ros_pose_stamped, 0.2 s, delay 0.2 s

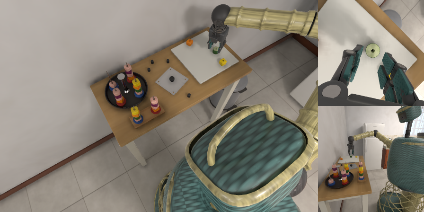R 749 -255 81, 15 -15 -98, -70 -71 0, 43. Base. Camera 50 148 905, 44 -3 -90, -19 -98 -6
pose: {position: {x: 0.7490, y: -0.2548, z: 0.0812}, orientation: {x: 0.920, y: -0.379, z: 0.097, w: 0.040}}
gripper: {position: 0.0434}
base: {forward: 0.0000, left: 0.0000, turn_left: 0.000}

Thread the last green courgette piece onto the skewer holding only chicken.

pose: {position: {x: 0.7490, y: -0.2576, z: 0.0741}, orientation: {x: 0.919, y: -0.379, z: 0.099, w: 0.041}}
